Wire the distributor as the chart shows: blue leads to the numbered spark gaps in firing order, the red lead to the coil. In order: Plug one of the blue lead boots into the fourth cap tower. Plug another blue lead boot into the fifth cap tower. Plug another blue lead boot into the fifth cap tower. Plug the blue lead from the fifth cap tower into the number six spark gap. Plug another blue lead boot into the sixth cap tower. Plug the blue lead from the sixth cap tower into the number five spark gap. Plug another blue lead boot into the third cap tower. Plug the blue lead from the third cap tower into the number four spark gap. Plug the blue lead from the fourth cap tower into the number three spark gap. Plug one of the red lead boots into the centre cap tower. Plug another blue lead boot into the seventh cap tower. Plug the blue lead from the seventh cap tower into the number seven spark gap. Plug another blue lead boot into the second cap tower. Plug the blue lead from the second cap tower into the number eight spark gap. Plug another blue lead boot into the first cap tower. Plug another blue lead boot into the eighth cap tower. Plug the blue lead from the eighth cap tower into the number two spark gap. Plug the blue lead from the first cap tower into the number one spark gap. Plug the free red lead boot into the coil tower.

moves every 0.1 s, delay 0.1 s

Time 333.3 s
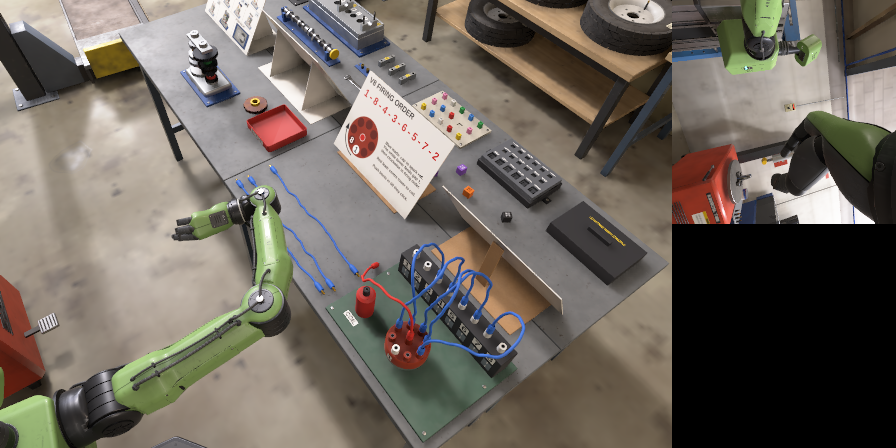C554 R406746420417553520451450428016t515525624i515569626m506544574r490540566e464732361

R473508515501510502500
R468515530501519503500
R470521543501528504500
R480525551501533504500
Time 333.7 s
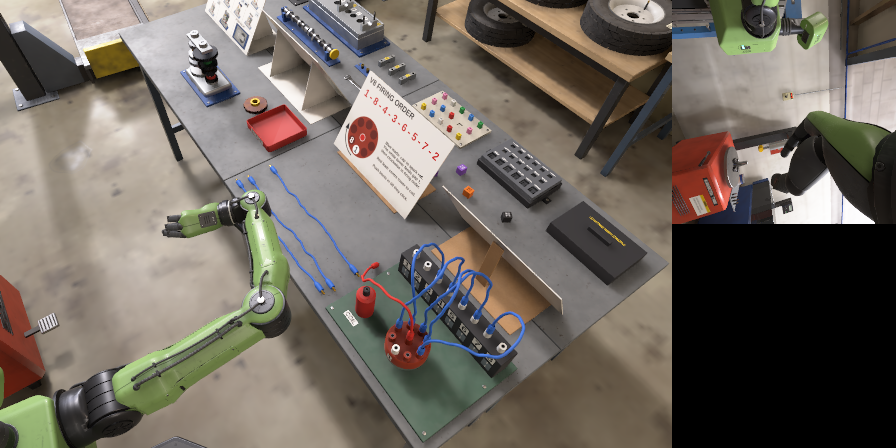C554 R396751429421550536440450438016t515525624i516569626m506544574r490540566e465736361

R491527554500535502500
R502528553500535501500
R510528549500535501500
R517528546500536500500
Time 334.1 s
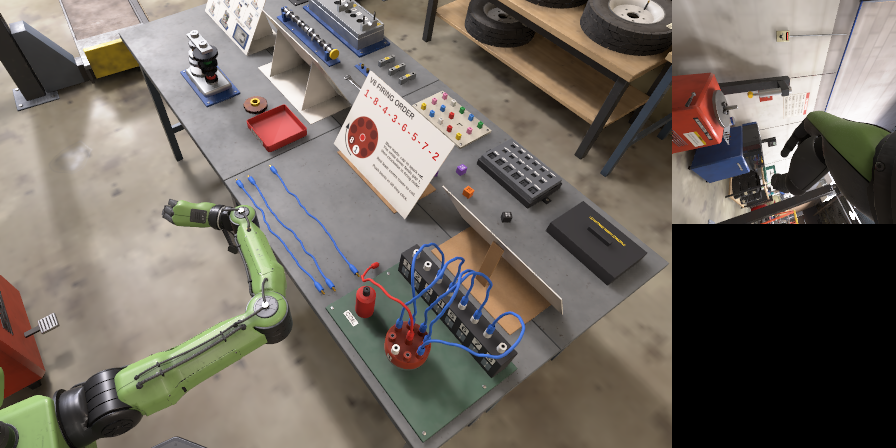C554 R393760449441548565421447468016t515525624i516569626m506544574r490540566e465742361

R523528541499536499500
R529527535498535499500
R534525529498535499500
R539524523497535499500
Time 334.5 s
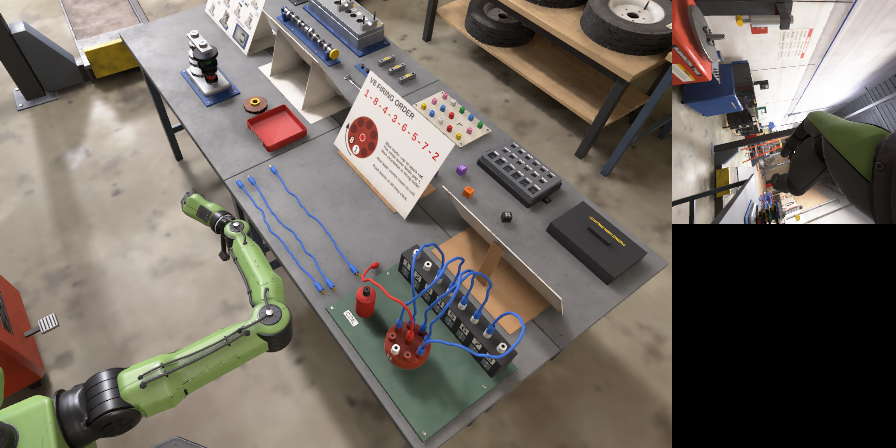C554 R404772467480549585415448510016t515525624i516569626m506544574r490540566e465750360

R543523517497535499500
R546521511496535499500
R548520505495535499500
R549518499494535500500
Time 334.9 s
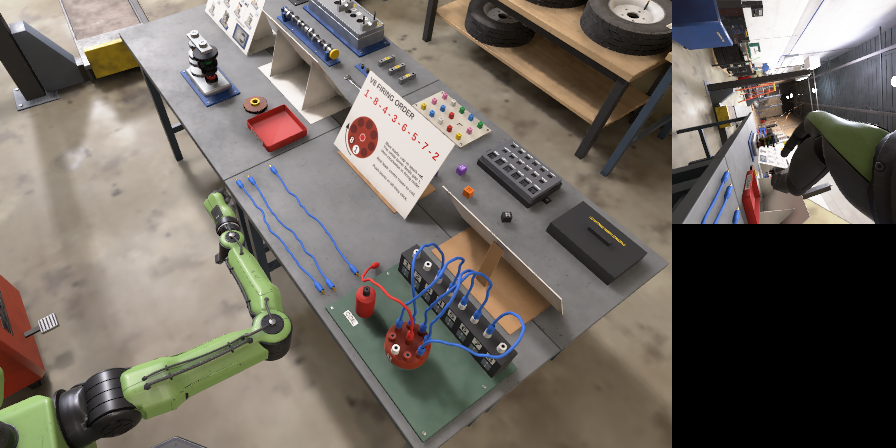C554 R425782474527554579434451556016t515525624i516569626m506544574r490540566e464762358

R551517494494535500500
R551516489493535500500
R551515485492535501500
R551513481491534501500
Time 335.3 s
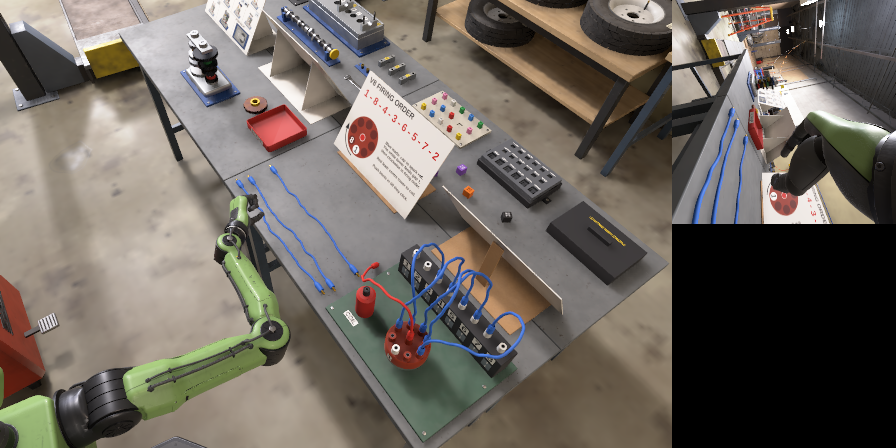C554 R445789471556560557464456582016t515525624i516569626m506544574r490540566e461768358

R550511477490534501500
R549509472489534502500
R547509468489533503500
R545508464488533503500
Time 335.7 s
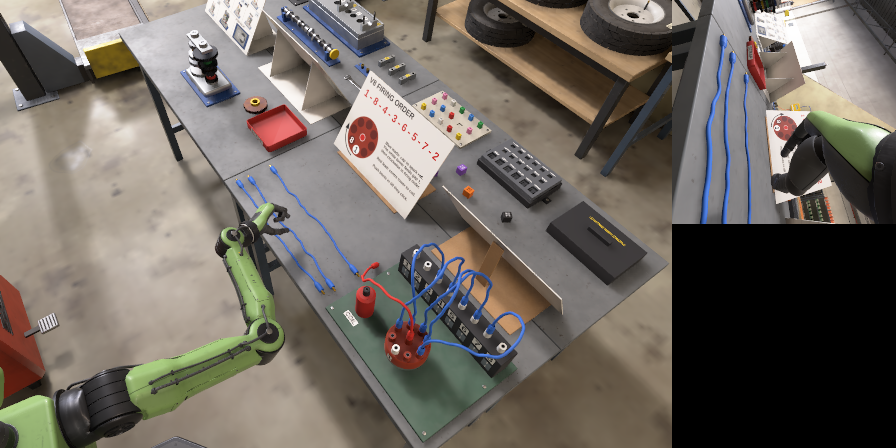C554 R468795459573568511514470594016t515525624i516569626m506544574r490540566e456775362

R544507461488533503500
R541507458487533504500
R538508455487532504500
R535510454487530504500
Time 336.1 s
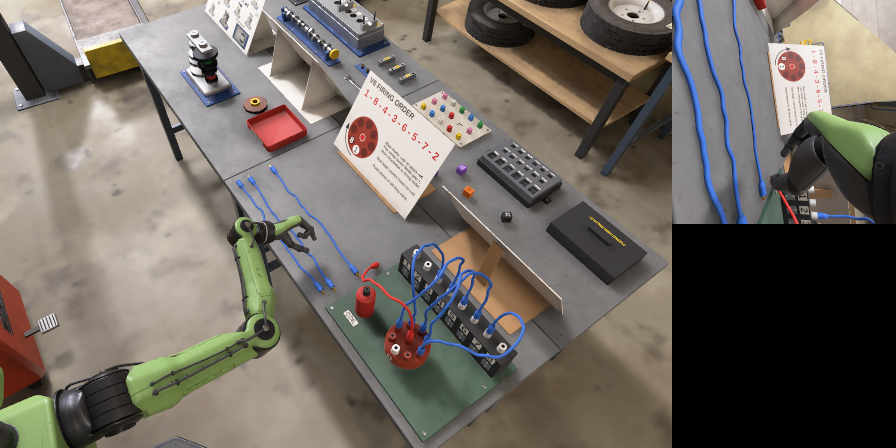C554 R483798445566570472552485584016t515525624i516569626m506544574r490540566e453775365

R531512456488526503500
R522519468491516500500
R513524481495506498500
R505518491
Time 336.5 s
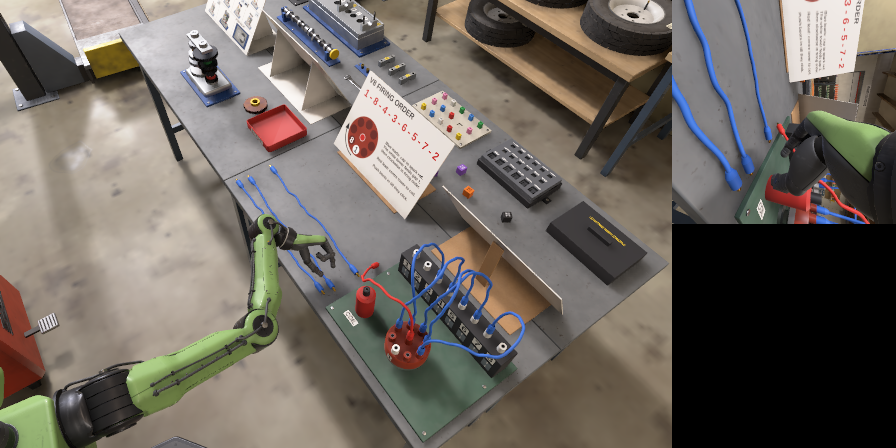C554 R495804427548565441578500562016t515525624i516569626m506544574r490540566e453774367

R502506496
hold
R500499500500500500500
hold
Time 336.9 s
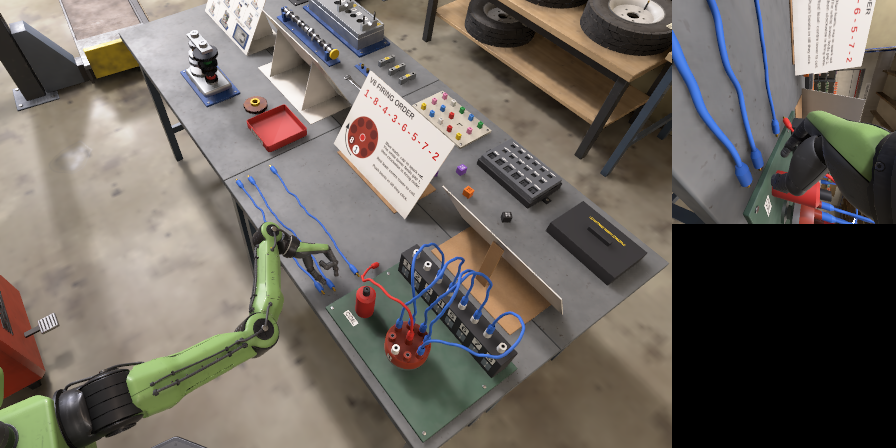C554 R496808425548563439579500562016t515525624i516569626m506544574r490540566e453776365

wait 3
R500505500501501501500t500504499i500496499
R500510501502502502500t502517496i502483495m500500498r500500498
R500513501503503502500t500504499i500496499m500499500r500500499
R500513501503503502500t501516495i502485495m500500498r500500498
